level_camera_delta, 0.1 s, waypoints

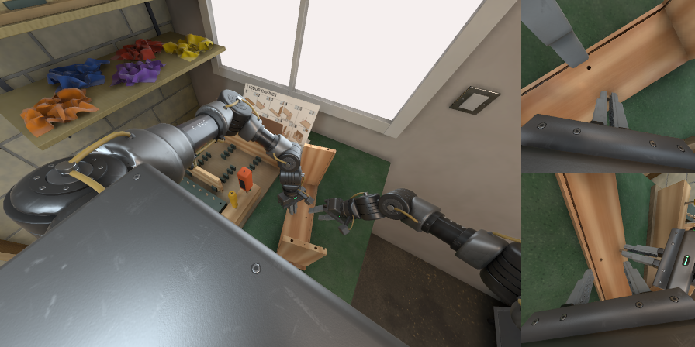R 230 682 268, -59 78 19, -75 -62 23, 54. L 141 717 296, 15 95 -27, -88 0 -48, 6. Base. Head 34 55. Camera 761, 0 82 57, 100 0 0

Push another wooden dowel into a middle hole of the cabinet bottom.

R499500500 L500502500500500500510 B500500500 E498500
